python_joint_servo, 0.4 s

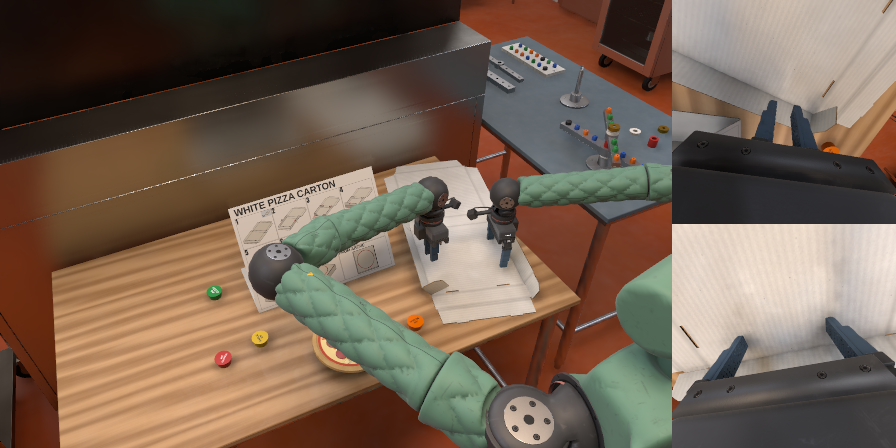R joints 92 34 -102 101 89 -79 -16, 776 -74 835, 0 0 -100, 99 -11 0, 110. L joints 100 42 -104 107 97 -79 -19, 746 144 905, -4 -4 -100, -99 -14 4, 21. Torso joints 588. Base. Camera -331 587 2023, 75 -12 -65, -22 -97 -6
right.servo_j([1.601, 0.585, -1.773, 1.757, 1.553, -1.382, -0.288])
right.gripper.move(0.110)
left.servo_j([1.739, 0.732, -1.821, 1.865, 1.697, -1.383, -0.327])
left.gripper.move(0.021)
torso.move(0.588)
base.move(0.000, 0.000, 0.000)

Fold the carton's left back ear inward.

right.servo_j([1.655, 0.539, -1.727, 1.695, 1.619, -1.445, -0.314])
left.servo_j([1.726, 0.791, -1.821, 1.858, 1.776, -1.324, 0.110])
left.gripper.move(0.036)
torso.move(0.589)
